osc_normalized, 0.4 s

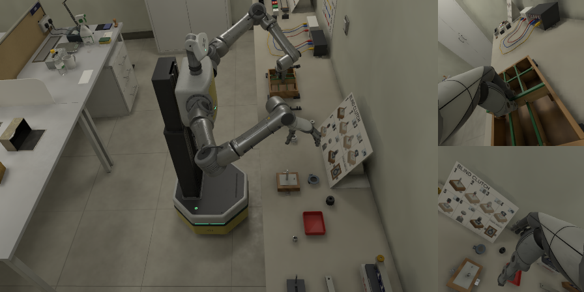R 552 -427 341, 0 0 -100, 100 0 0, 104, tips 9 -10 133, 25 112 135, 6 113 135, -11 113 131. L 520 373 79, 0 3 -100, 16 -99 -3, 1, tips 17 -40 135, 26 -55 136, 7 -59 135, -11 -46 60. Base. Camera 384 -1489 1445, -13 68 -72, 99 7 -11

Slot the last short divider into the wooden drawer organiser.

[0.000, 0.000, 0.000, 0.000, 0.000, 0.000, -1.00, 0.000, 0.000, 0.000, 0.000, 0.000, 0.000, 0.000, 0.000, 0.000, 0.000, 0.000, 0.000, -0.006, 0.003, -0.065, 0.001, 0.016, 0.000, 1.00, 0.000, 0.000, 0.000, 0.000, 0.000, 0.000, 0.000, 0.000, 0.000, 0.000, 0.000, 0.000, 0.000, 0.000, 0.000]
